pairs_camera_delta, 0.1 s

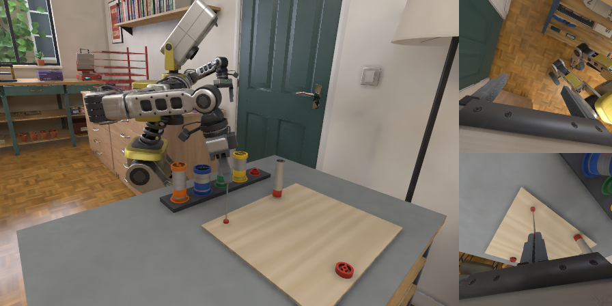R -4 64 678, 24 92 32, -1 -32 95, 2. L -27 -300 1490, 9 97 21, -65 22 -72, 110. Base. Camera 427, 4 -95 -32

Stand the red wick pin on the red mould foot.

R: position x=+0 y=-2 z=-1 rotation rx=+0.0 ry=+0.0 rz=+0.0 grip=-2 | base forward=+0 left=+0 turn_left=+0.0
